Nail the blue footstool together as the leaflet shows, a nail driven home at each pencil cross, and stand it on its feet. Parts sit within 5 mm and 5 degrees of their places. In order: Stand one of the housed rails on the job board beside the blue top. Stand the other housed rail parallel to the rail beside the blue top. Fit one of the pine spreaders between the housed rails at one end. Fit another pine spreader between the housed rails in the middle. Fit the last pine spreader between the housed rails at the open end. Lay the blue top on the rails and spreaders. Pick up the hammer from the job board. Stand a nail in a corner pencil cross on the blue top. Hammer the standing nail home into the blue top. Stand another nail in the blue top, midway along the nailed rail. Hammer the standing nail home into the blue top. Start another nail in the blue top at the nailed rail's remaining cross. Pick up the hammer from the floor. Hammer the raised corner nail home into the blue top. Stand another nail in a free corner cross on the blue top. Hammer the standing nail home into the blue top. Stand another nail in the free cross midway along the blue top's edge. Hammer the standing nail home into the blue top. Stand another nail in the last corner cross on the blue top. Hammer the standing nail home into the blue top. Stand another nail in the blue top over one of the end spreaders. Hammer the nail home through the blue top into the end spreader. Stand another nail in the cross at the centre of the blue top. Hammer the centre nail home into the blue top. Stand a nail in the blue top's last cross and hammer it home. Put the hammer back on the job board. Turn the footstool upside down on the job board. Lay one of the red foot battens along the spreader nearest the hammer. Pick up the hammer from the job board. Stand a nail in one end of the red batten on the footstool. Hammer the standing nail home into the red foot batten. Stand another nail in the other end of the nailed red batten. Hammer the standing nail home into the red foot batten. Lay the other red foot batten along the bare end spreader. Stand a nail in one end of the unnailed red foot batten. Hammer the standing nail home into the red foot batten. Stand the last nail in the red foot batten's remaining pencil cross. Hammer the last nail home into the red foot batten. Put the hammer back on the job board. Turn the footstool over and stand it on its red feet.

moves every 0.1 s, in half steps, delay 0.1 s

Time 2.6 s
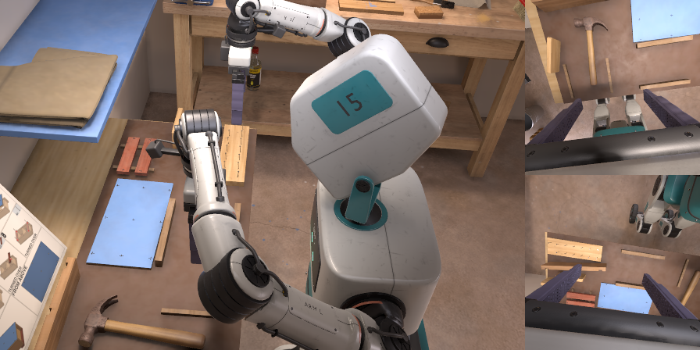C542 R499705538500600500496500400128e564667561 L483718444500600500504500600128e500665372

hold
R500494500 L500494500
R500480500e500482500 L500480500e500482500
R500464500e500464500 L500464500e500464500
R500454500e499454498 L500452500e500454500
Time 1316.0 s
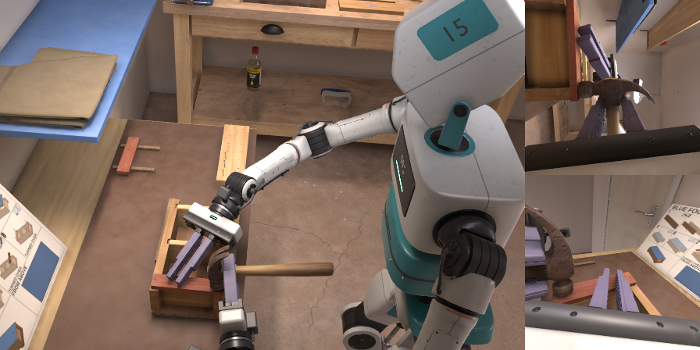C542 R467755443449533421416500554014e551740553 L498741448490486598490402485030e578754370

L508406487515500522500e490496503
L495598512479500473500e511496488
L483736526450500436500e513492481
L495598510481500474500e508498493
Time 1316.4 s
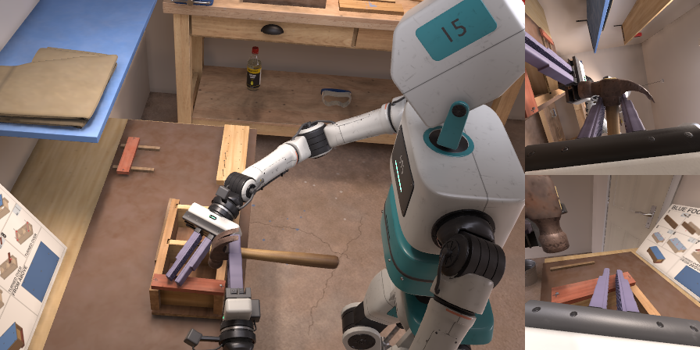C542 R467755443449533421416500554014e551739553 L498739448490486599491402485030e578753368

L507368483525498538500e494504508
L508330479535500545500e487506512
L507406487515500522500
L496598514479500473500
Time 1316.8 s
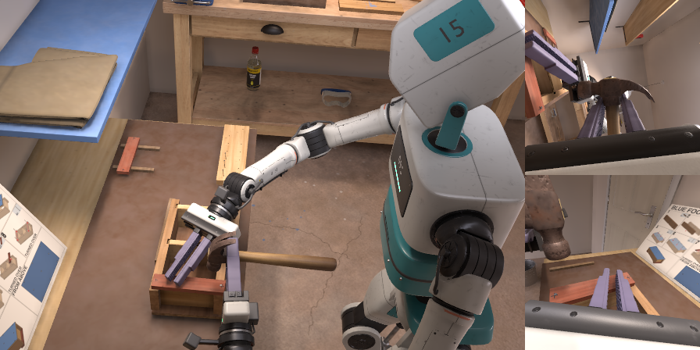C542 R467755443449533421416500554014e551740553 L499722446493472596506404473030e577754370

L484736528451500438500
L494598508481500474500e508496493
L507370481522498537500e494498502
L509362481510502539500e488480483
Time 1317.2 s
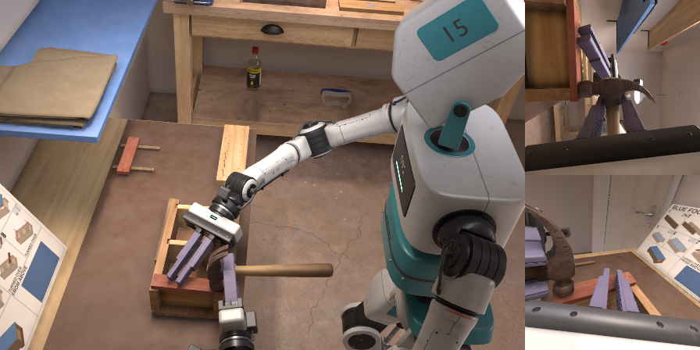C542 R467755443449533421416500554014e551739553 L498741448490487599490402486030e578754369

L509466495464500511500
L505540503456498495500
L497520499
L497500499497500499500
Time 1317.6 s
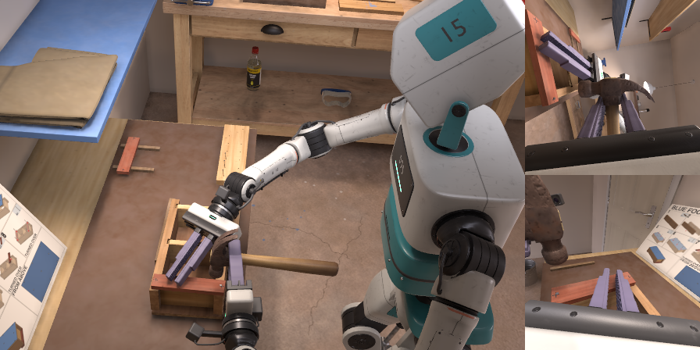C542 R467755443449533421416500554014e551739553 L499732447491500600501400500030e577746362

hold
hold
L500480500497500549500
L500464500493500597500
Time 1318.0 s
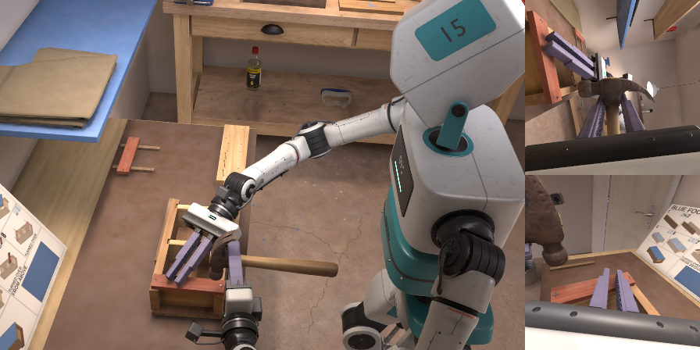C542 R467755443449533421416500554014e551739553 L499731446491501600504400501030e576746362

L500464500491502612500e489518525
L498474501491502612500e489516525
L498478501491500612500e490518526
L500480500493500603500e491518526
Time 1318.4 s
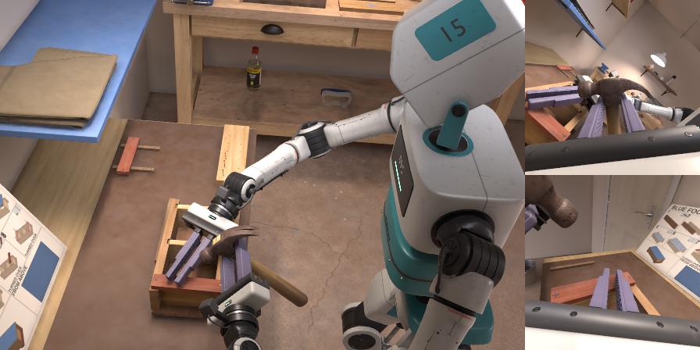C542 R467755443449533421416500554014e551739553 L499725446492500600578438507030e574750368

L500488500495500564500
L498496501499500523511
hold
L500498500
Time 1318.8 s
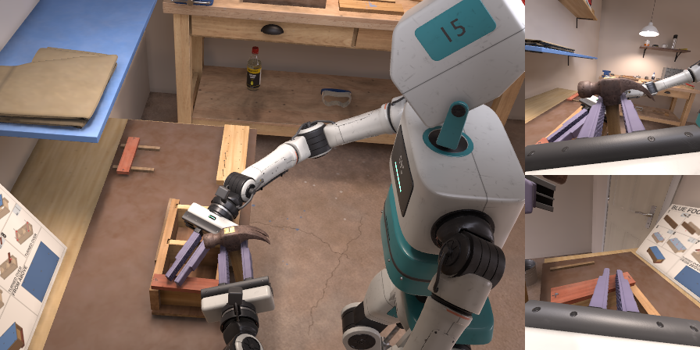C542 R467755443449533421416500554014e551739553 L499723446492500600596474508030e573752370

hold
hold
hold
L500500500500500500460
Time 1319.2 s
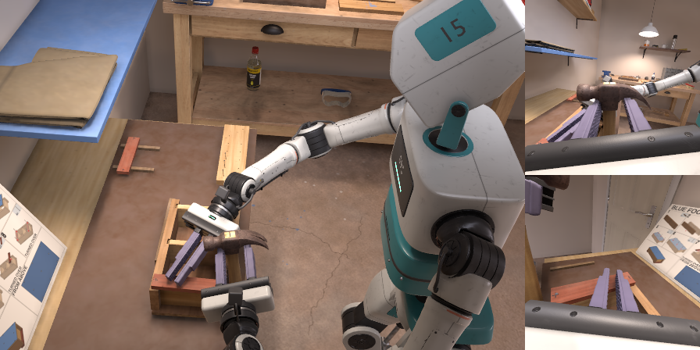C542 R467755443449533421416500554014e551739553 L499723446492500600596473508042e573752370

L500500500500500500460
L500498500500500500460
hold
L498498501500500500467
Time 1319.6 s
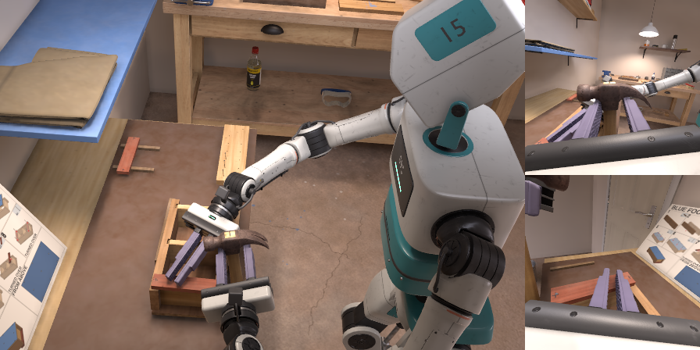C542 R467755443449533421416500554014e551739553 L499723447492500600596473507033e573752370

hold
L497500499499498492500
L499506498504498453500
L500514500509500409500
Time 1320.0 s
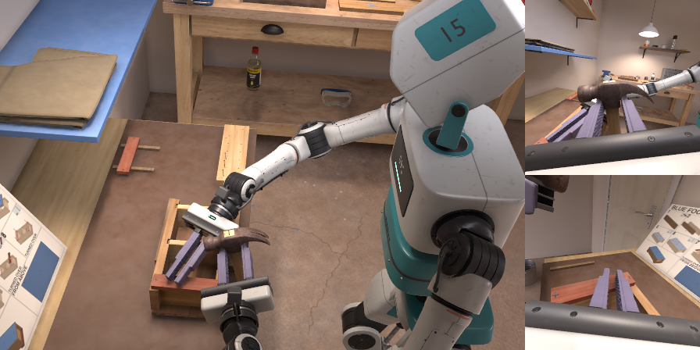C542 R467755443449533421416500554014e551739553 L499723446491500600594466508033e574751369

L500518500511500389500
L500520500509500388500e509476470
L500528500509500388500e509476470
L497532499509500396500e507482477
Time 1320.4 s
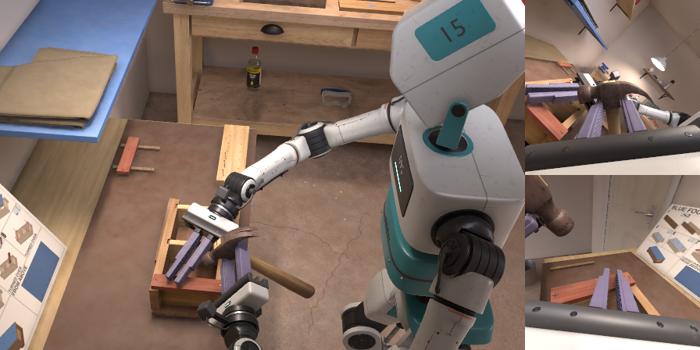C542 R467755443449533421416500554014e551739553 L499727447491500600539408504033e576747363

L497522499507500435500
L500506500502500479500
hold
L500498500
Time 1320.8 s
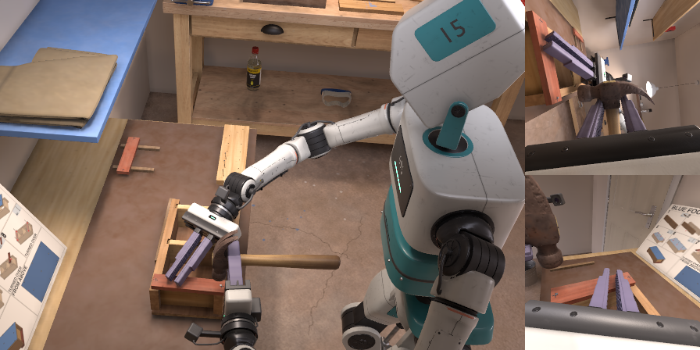C542 R467755443449533421416500554014e551740553 L499731447491500600500400500033e576746362

L499492498505500503500
L499458498529500512500
L501432497549502522500
L499450498537502518500
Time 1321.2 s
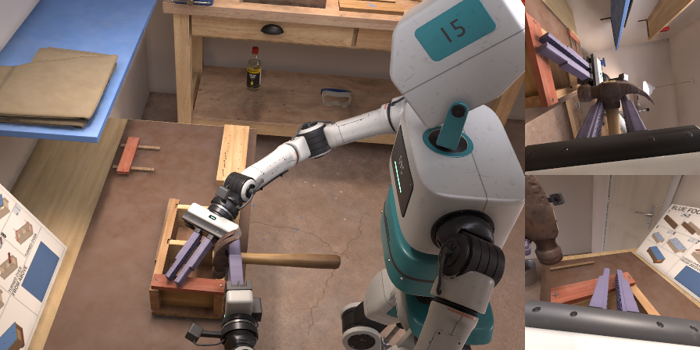C542 R467755443449533421416500554014e551740553 L499726446492486599507401486033e577751367

L497504503508500499500
L489642518471500461500
L488732527451500438500e512490484
L497550503492500488500e506496494
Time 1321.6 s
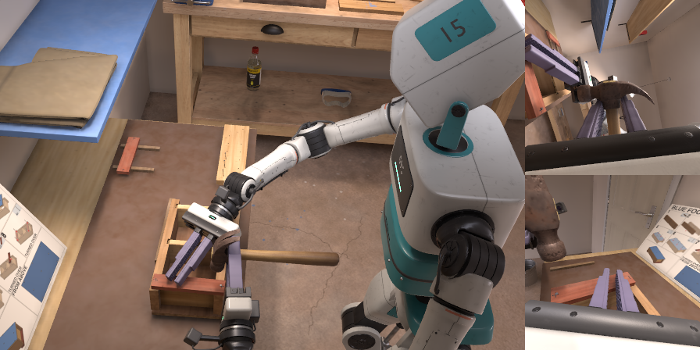C542 R467755443449533421416500554014e551739553 L498742449491491599493401490033e577752368

L509358481526498542500e495502506
L506332479537500543500e490508514
L508444493511502513500
L492634515474500464500
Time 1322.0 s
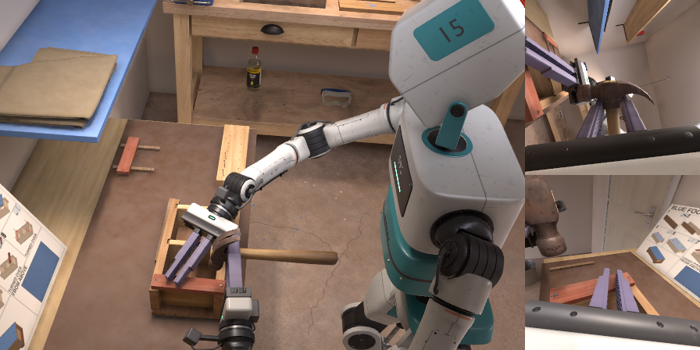C542 R467755443449533421416500554014e551739553 L499722446493477597511403477032e577753369

L483730526453500439500e510494486
L497546503492500488500e505498494
L509358482528498542500e496504508
L507332481537500543500
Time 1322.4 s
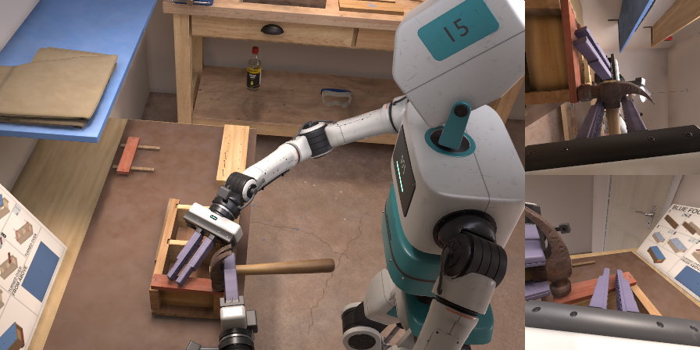C542 R467755443449533421416500554014e551739553 L498739448490488599497401488032e578753368

L506442494511502513500
L492632515474500464500
L485730526453498439500e510494486
L497548503492500488500e506498494
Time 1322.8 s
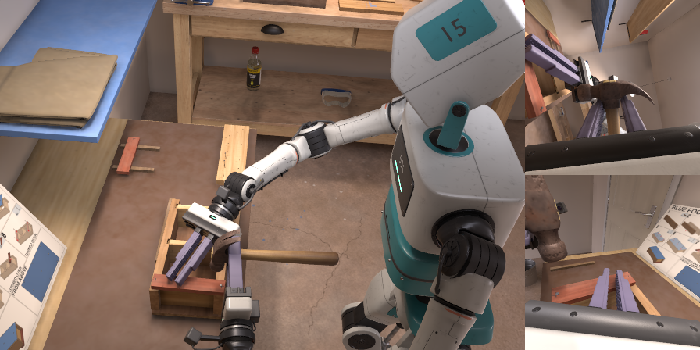C542 R467755443449533421416500554014e551739553 L498742449490492599493401491033e578752368

L509358481528498542500e494504508
L506332479537500543500e490508514
L508442491511502513500e492498502
L492632515476500466500e512498490
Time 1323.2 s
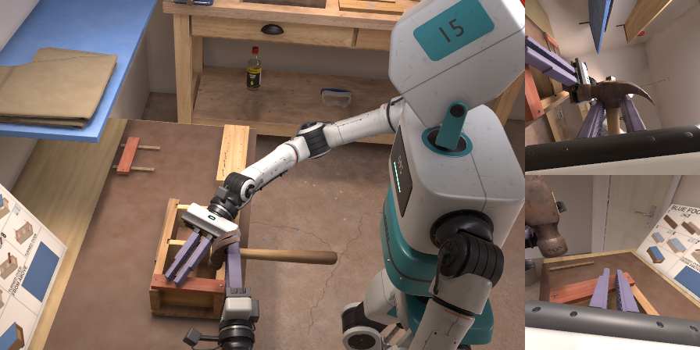C542 R467755443449533421416500554014e551739553 L499723446493477597510403478032e577752369

L483730526453500439500e509494489
L497546505492500488500e504500499
L509358481528498542500e496506508
L508332479537500543500e490508514
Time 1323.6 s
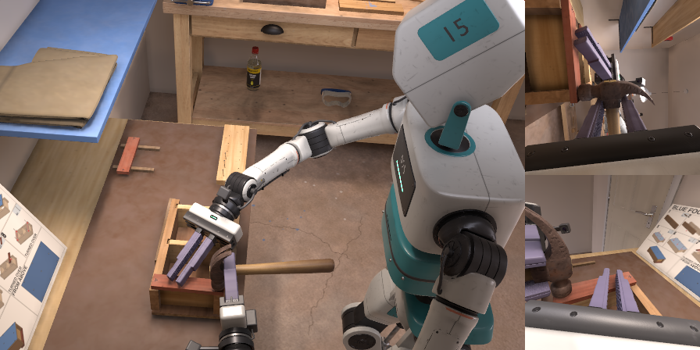C542 R467755443449533421416500554014e551740553 L498739448490488599496401488032e578753368

L508442493509502514500e494498502
L493632517475500466500e512496490
L483730524455498439500e509494489
L497546503494500487500e506500498
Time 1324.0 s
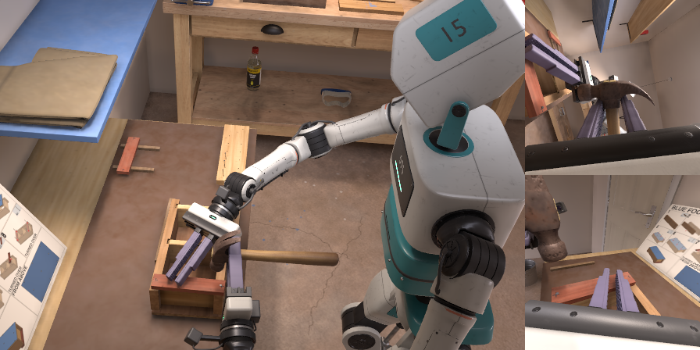C542 R467755443449533421416500554014e551739553 L498742449490491599493401491033e577752368

L509364481523498539500e497500503
L505372482508500531500
L506486494466500498500
L502538499470500486500
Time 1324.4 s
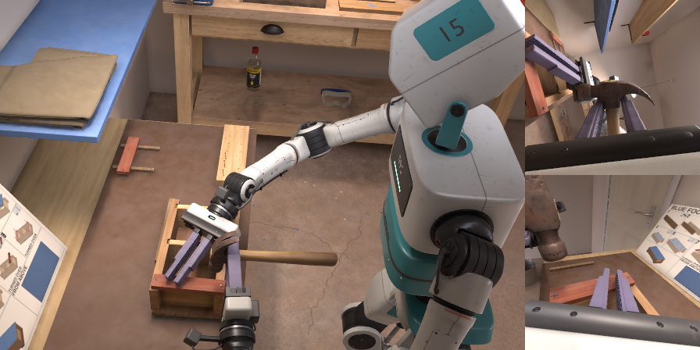C542 R467755443449533421416500554014e551739553 L499728447491491599505401491032e577747363

L497514499490500495500
hold
L500496500
L500492500505500503500
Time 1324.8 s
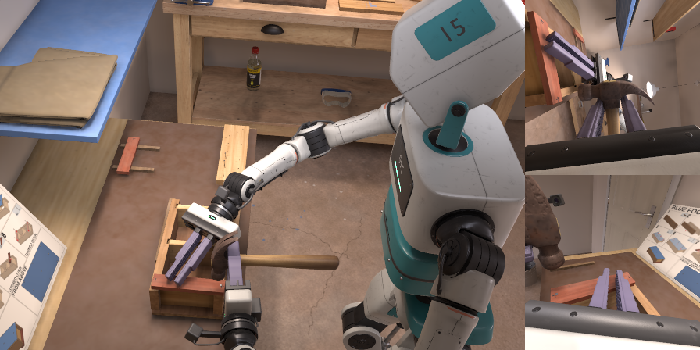C542 R467755443449533421416500554014e551739553 L499732447491500600500400500032e577745362

L501460497525502511500
L503430497541502518500
L501448497531500513500
L499504503508500498500
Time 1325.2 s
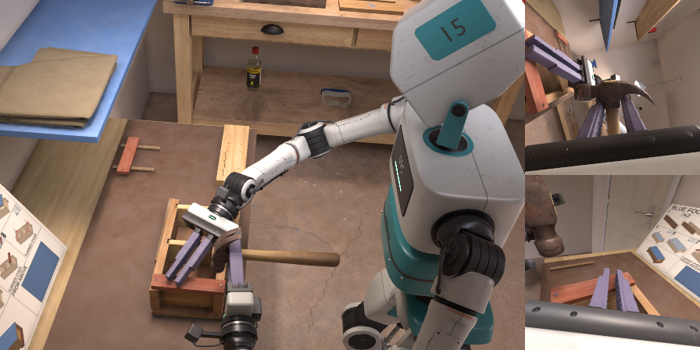C542 R467755443449533421416500554014e551739553 L499722446492480598509402481032e577751368

L490642520473500460500e508494487
L486732528453500437500e503490484
L497550503492500488500e503500495
L508358479526498542500e497504505
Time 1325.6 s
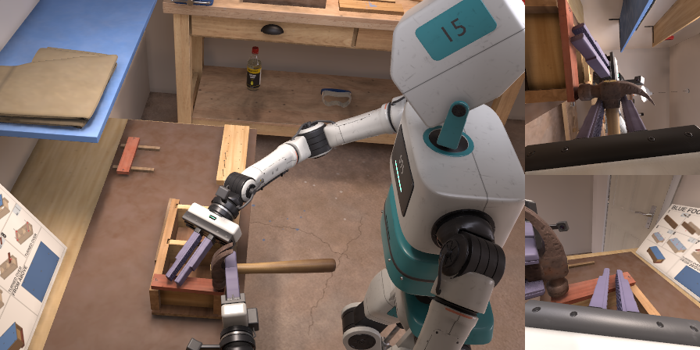C542 R468755443449533421416499554014e551739553 L498743449490495599488401494033e578750366

L506332479537500543500
L508444493509502514500
L493634517474500464500
L485730526455500439500e505494490
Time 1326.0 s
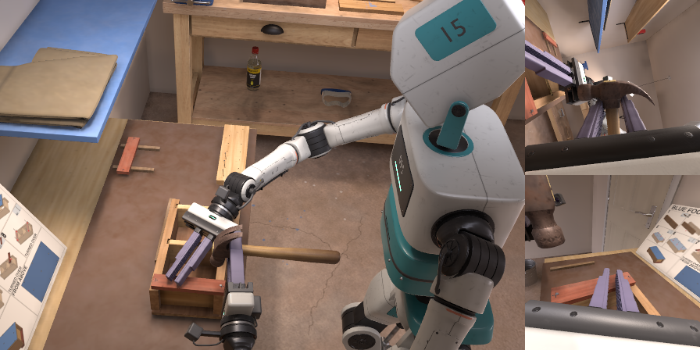C542 R467755443449533421416500554014e551739553 L499727447492483598505402483032e577751366

L497548503492500488500e503498495
L506358479525498540500e497502503
L505332477537500543500e492508513
L508442493511500515500e495498504
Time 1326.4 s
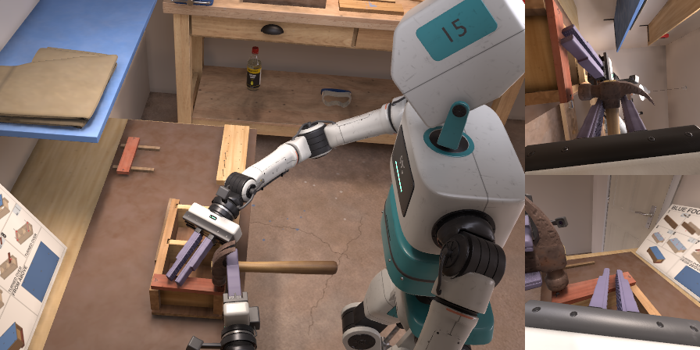C542 R466755443449533421416500554014e551739553 L498725447492481598506402482032e576751367

L493632517476500464500e510498493
L485730526455500439500e503494491
L497548503492500488500
L508358479526498542500
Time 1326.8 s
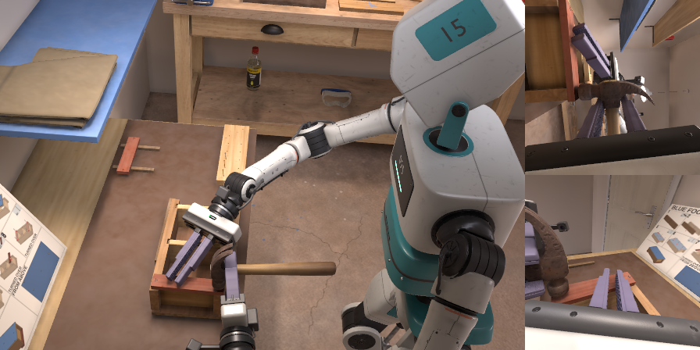C542 R467755443449533421416499554014e551739553 L498743449490495599488401494033e578750366

L505332477537500543500
L506442492511500513500
L493632517474500464500e509494489
L485730526453500439500e504490486
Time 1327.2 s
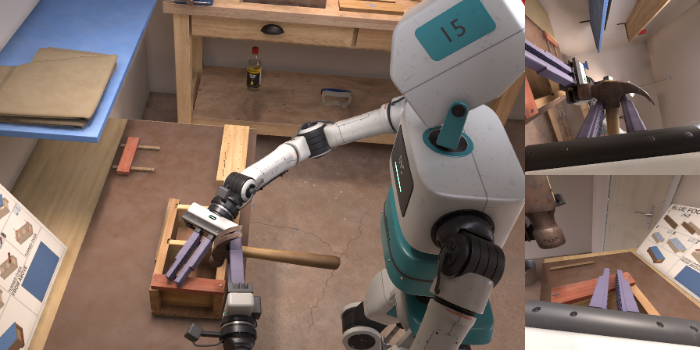C542 R467755443449533421416500554014e551739553 L499727447491483598504402483032e577751366

L497548503492500488500e503498495
L508358479528498542500e499504504
L505332475537500543500
L506442492509502514500
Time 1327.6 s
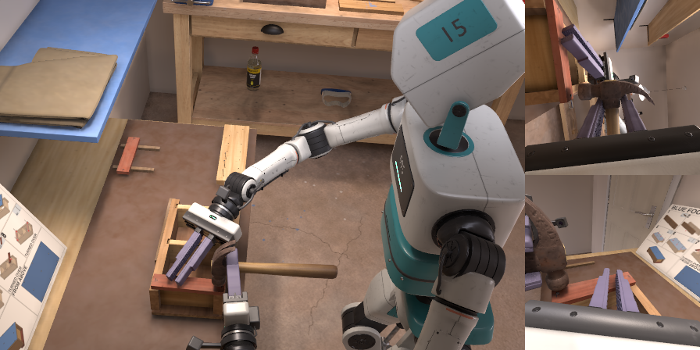C542 R466755443449533421416500554014e551739553 L498726447492481598506402481032e576751367

L493632517474500464500
L485730526455498439500e508494491
L497548505494500489500e505498496
L508364479523498541500
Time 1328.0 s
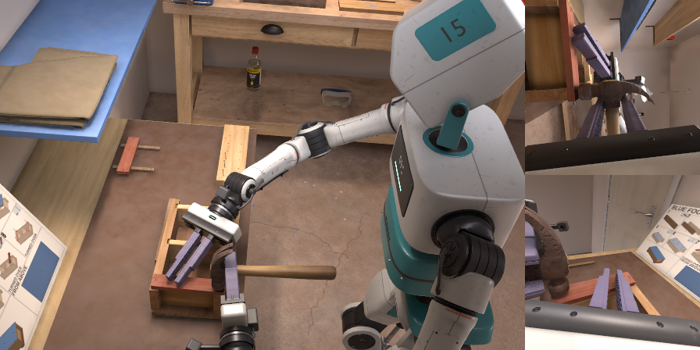C542 R467755443449533421416500554014e551739553 L497743450490495599488401494031e578750366

L505370477510500532500
L507484489471500501500
L501538497471500488500
hold
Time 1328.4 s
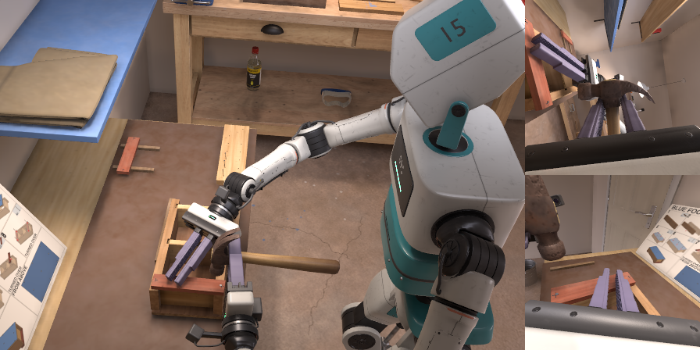C542 R467755443449533421416500554014e551739553 L499731446491499600501400499031e577745361

hold
hold
hold
L500498500
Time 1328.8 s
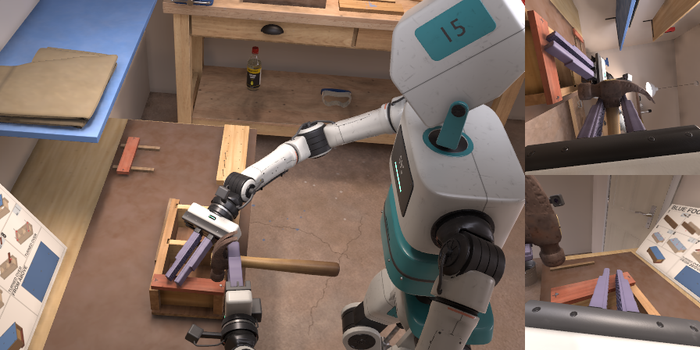C542 R467755443449533421416500554014e551739553 L499732446491500600500400499031e577745361

L503478501514500506500
L504440501543502518500
L504436501548502518500
L502466499526502509500
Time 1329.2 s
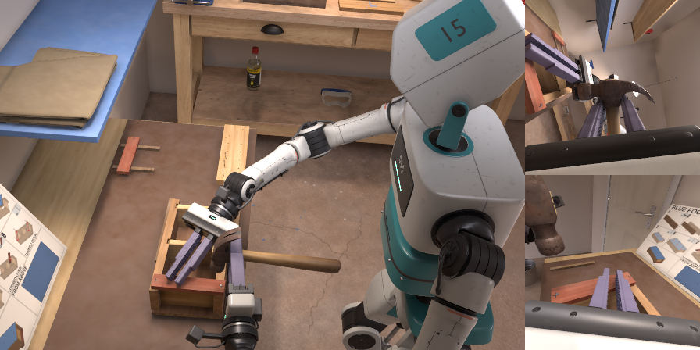C542 R467755443449533421416500554014e551739553 L500723446493476597509403477031e577753368

L495568510491500480500e507500496
L486716528457500442500e510490480
L491662518468500458500e509494489
L505410488518500524500e497502505
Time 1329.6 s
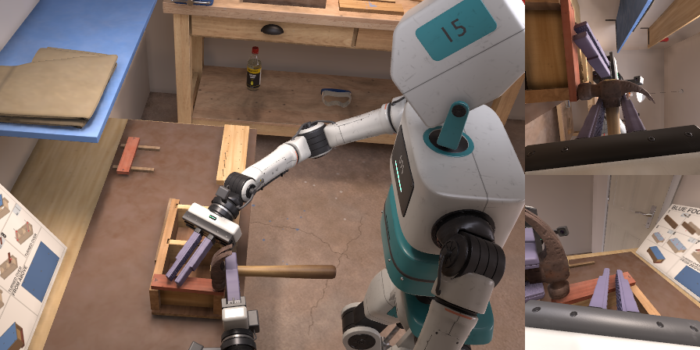C542 R468755443449533421416500554014e551739553 L499743449490491599489401489031e578752367

L507338477535500545500e492508513
L507368481527500533500e487504511
L502540506492500488500e505500496
L485712526457500442500e513494488
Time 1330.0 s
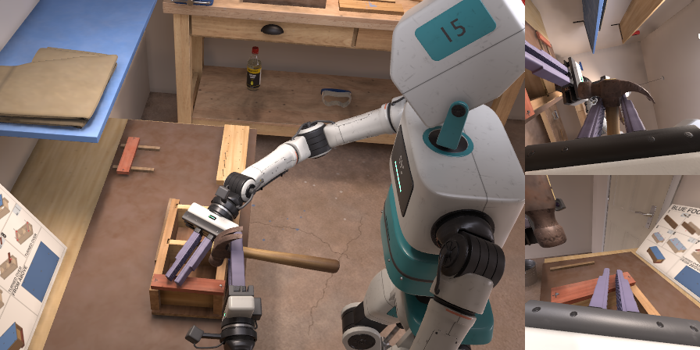C542 R467755443449533421416500554014e551739553 L499728447492479597503402479031e578752368

L488660516470500457500e508496491
L505406488521500525500e497504505
L509338476535500545500e492510513
L507366481525500534500
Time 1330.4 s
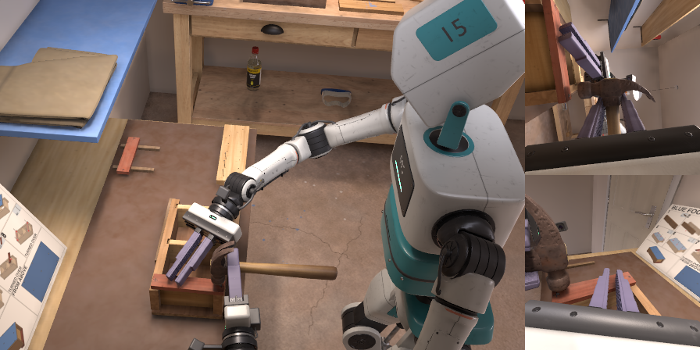C542 R466755443449533421416500554014e551739553 L499727447492477597505403477030e578753368

L502538506493500490500
L485712526459500444500e513494488
L488660516470500459500
L505406488519500526500
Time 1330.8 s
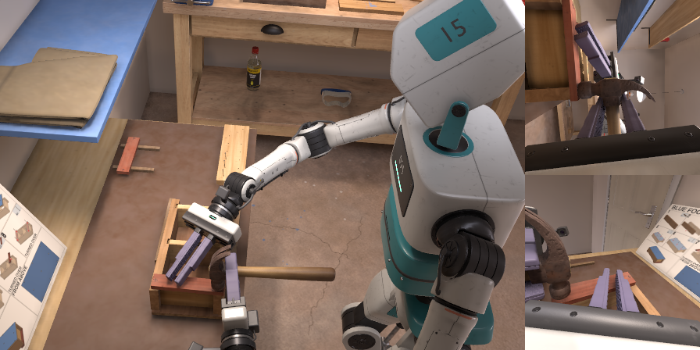C542 R467755443449533421416499554014e551739553 L499743449490489599489401488031e578752367

L507338477531498545500
L507366481527500533500
L499538504494500489500e504496492
L485710526459500444500e511490482
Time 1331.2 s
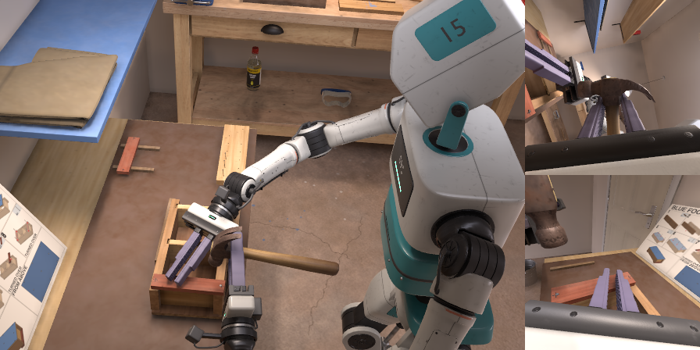C542 R467755443449533421416500554014e551739553 L499728447492479597503402479030e578752368

L490660516468500458500
L507406487521500525500
L507336477535500545500
L507366481527500533500
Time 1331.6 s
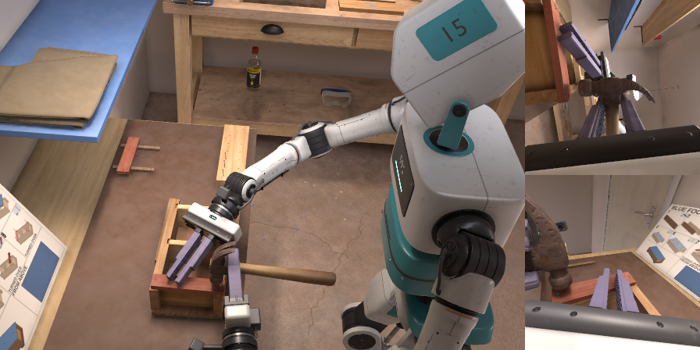C542 R466755443449533421416500554014e551739553 L499727447492477597505403477030e578753368

L502538506493500490500e506496492
L485712526459500444500e512492484
L488658516470500459500
L505406488521500525500
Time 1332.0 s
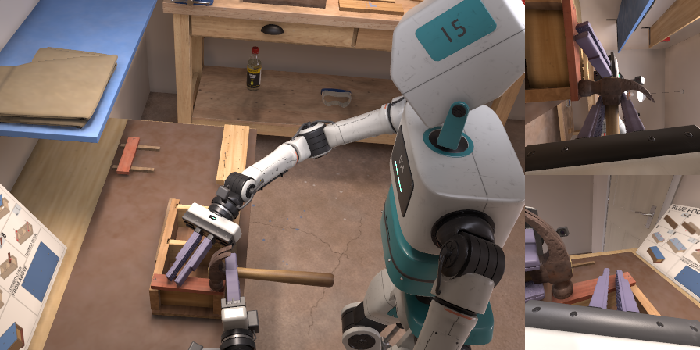C542 R467755443449533421416500554014e551739553 L498744450490491599488401490030e578752367

L507356477519500540500
L501422483481500519500e487452458
L501522496460498494500
L497526497479498494500
